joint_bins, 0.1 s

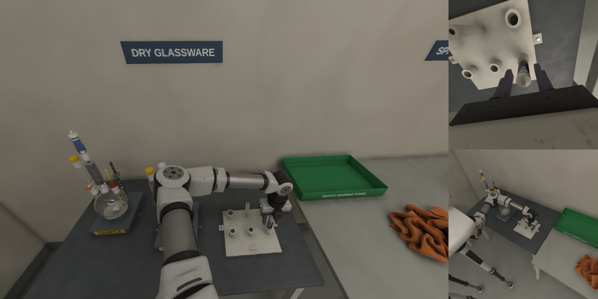R joints -24 91 105 106 93 76 96, 664 -225 94, 0 1 -100, 2 -100 -1, 44. Torso joints 672. Base. Camera 258 -5 742, 82 -5 -56, -6 -100 0

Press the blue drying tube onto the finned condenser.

128 128 128 128 128 128 128 102 128 128 128 128
